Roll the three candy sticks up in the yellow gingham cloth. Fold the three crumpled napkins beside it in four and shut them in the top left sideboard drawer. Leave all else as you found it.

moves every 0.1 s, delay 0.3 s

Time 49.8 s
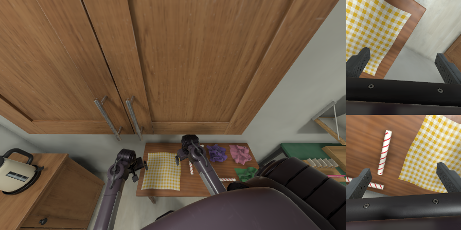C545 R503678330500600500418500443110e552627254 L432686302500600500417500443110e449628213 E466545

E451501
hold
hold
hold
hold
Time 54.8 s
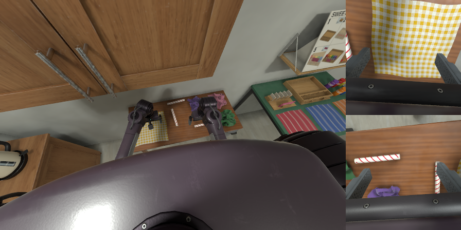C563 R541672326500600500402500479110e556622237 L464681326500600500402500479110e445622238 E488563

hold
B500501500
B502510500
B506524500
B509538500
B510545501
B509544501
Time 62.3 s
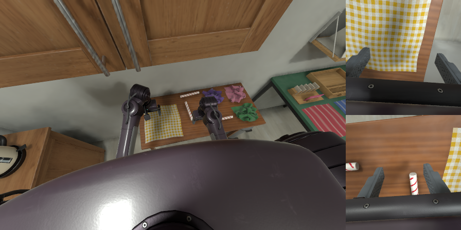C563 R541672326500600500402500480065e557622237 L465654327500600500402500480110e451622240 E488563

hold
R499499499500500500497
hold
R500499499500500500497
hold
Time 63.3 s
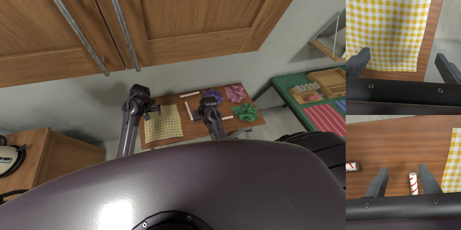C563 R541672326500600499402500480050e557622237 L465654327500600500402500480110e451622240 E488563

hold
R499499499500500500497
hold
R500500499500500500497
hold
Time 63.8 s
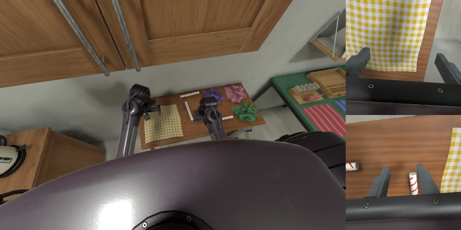C563 R541672326500600500402500480044e557622237 L465654327500600500402500480110e451622240 E488563

R500499499500500500497
hold
R499499499500500500497
hold
R500499499500500500497
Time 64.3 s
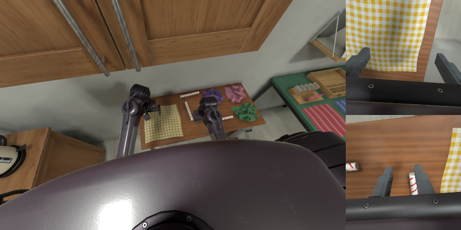C563 R541672326500600500402500480036e556622237 L465654327500600500402500480110e451622240 E488563

hold
R500500499500500500497
hold
R499499499501500500497
hold
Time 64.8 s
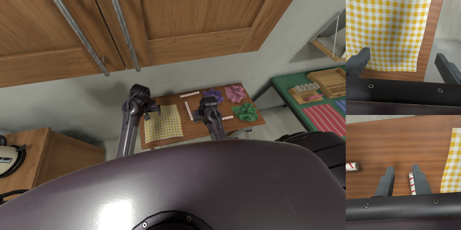C563 R541672326500600499402500480027e556622237 L465654327500600500402500480110e451622240 E488563

R500499499500500500497
hold
R500500499500500500497
hold
R500499499500500500497
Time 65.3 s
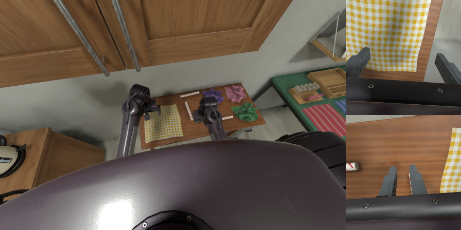C563 R541672326500600500402500480021e556622236 L465654327500600500402500480110e451622240 E488563

hold
R499499499500500500497
hold
R500500499500500500497
hold
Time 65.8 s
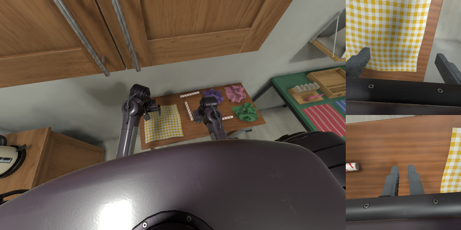C563 R542672326500600500402500480015e556622236 L465654327500600500402500480110e451622240 E488563

R500499499500500500497
hold
R498499503501500500509 L495504502500500500493
R494499512 L485516509
R492500515500499500500 L480521512
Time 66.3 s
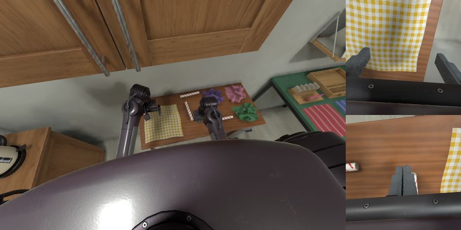C563 R542672326500600499402500480000e556622236 L465654327500600500402500480110e451622240 E488563

R495500509 L487513507
Re496500504
R500499499500500500507 L498501499501500500492
R496500506 L489511505
R492501516500499500507 L479522512500500500492
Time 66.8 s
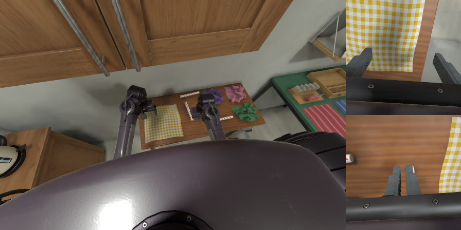C563 R539673330500600500402500479008e556623241 L459661330500600499402500480103e450621242 E488563

R491501520 L475525515
R491501519500499499507 L477523514500500500493
R492502517 L481516510501500500500
R493502515501500500508 L485509507501501500497
R494502513501499501500 L489504505501508500500
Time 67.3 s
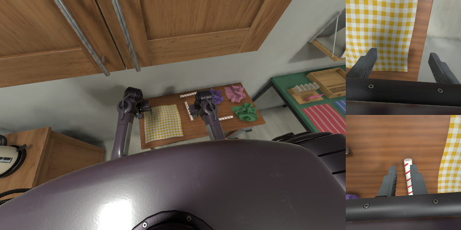C563 R536673337500600499402500478028e554623250 L450670336500600499402500480081e446621247 E488563

R494502512501499501507 L490501504501515500500
R494503512 L491500504500518500500
R495504511500499500500 L491501504500518500495
R495504511 L492501503500519500500
R495505510 L492500503500519500497
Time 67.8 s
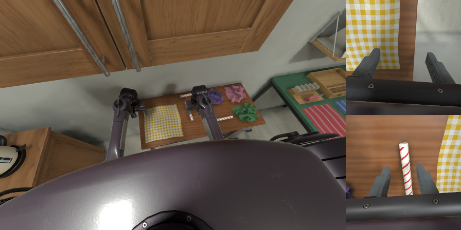C563 R533675345500600500403500477044e552623256 L443674340500600500400500491077e444620249 E488563

R496506508 L492499502501518500500
R497507508 L493499502501518500497
R497508507500499500500 L493500502500518500500
R497509507 L494500502500518500500
R498509504 L494500502500518500500
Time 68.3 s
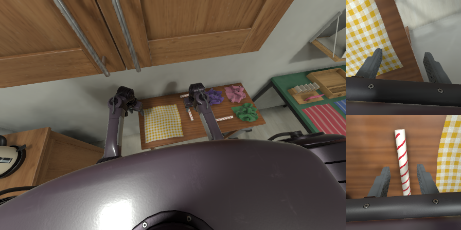C563 R530679352500600500403500476044e551622264 L438675342500600500405500530066e442619253 E488563

R499508502 L494499502500518500495
R499507501501499500500 L495499501500518500500
R500507500 L496500501500519500497
R501506499 L496499501501519500500
R500506499 L497499501500518500500
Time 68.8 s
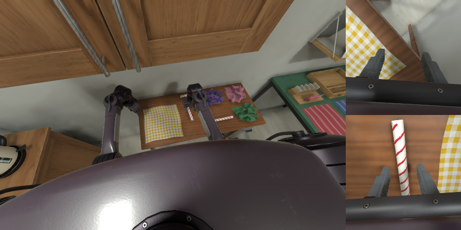C563 R529684355500600500403500475044e550621266 L435675343500600500421500561061e440617256 E488563

R500507499 L497500500500518500500
R500507500 L497499500500518500495
R500506499 L497499500500518500500
R500506499 L499499500500518500497
R500506499 L500499499500519500500
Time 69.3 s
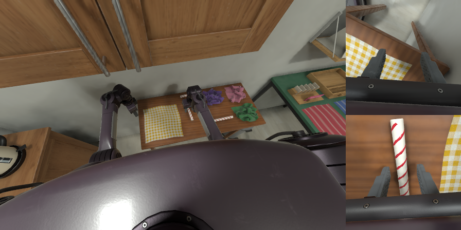C563 R529687355500600500403500474044e550621267 L433675344500600500445500583058e438616259 E488563

R500505499 L500499499501517500500
L500499499500510500500
R500500499
L500499499
L500499499501500500500
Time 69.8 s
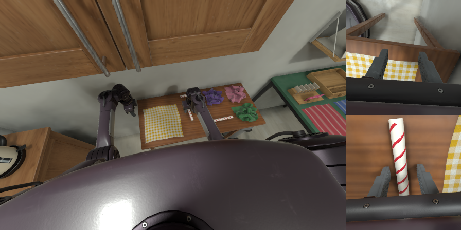C563 R529691355500600500403500474044e550621267 L432675345500600500478500598050e435614261 E488563

hold
hold
hold
hold
L500499498
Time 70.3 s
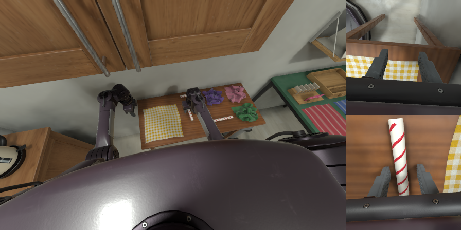C563 R529691355500600500403500474044e550621267 L432675345500600501479500598050e435614261 E488563

R500498499
hold
hold
hold
R500500499500500500497
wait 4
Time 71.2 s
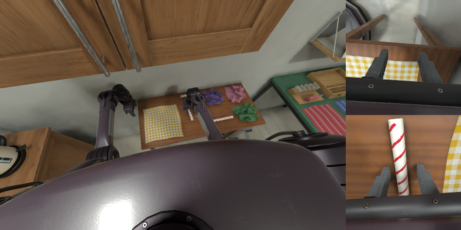C563 R529691355500600500403500474044e550621267 L432675345500600500479500598050e435615261 E488563

R501499499500500500497
hold
R500499499500500500497
R500499499
R500499499500500500497
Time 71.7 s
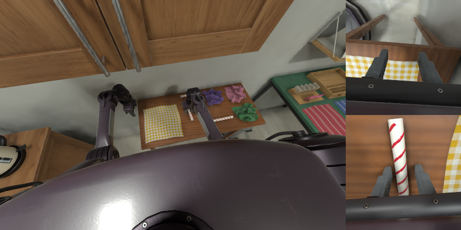C563 R529691355500600500403500474038e550621267 L432675345500600501479500598050e435615261 E488563

hold
R500499499500500500497
hold
R500499499500500500497
hold
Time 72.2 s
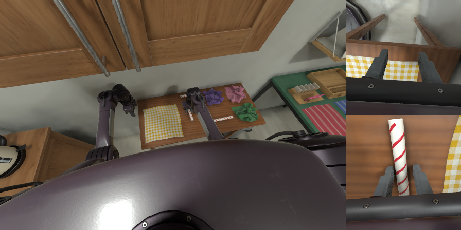C563 R529691355500600500403500474032e550621267 L432675345500600501479500598050e435615261 E488563

R500499499500500500497
hold
R500499499501500500497
hold
R501500499500500500497
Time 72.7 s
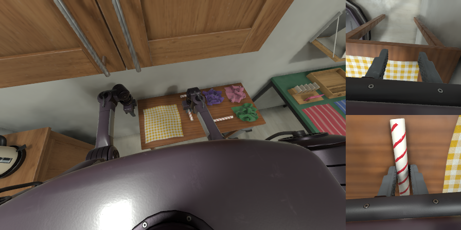C563 R529691355500600500403500474023e550621268 L432675345500600501479500598050e435615261 E488563

hold
R500500499500500500497
L500499499
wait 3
R500491499500498500500
R498482498500496500500
R496480498500495500500
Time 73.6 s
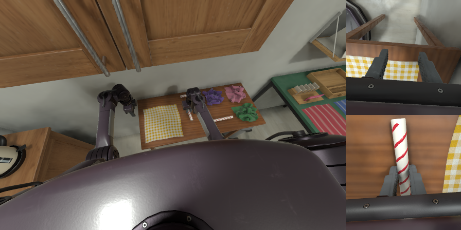C563 R529691355500600500403500474019e550621267 L432675345500600501479500598050e435615261 E488563

R495483498500493500500
R492488498500489500500
R489492497500485500500
R485493496500483500500
R482493496500482500500
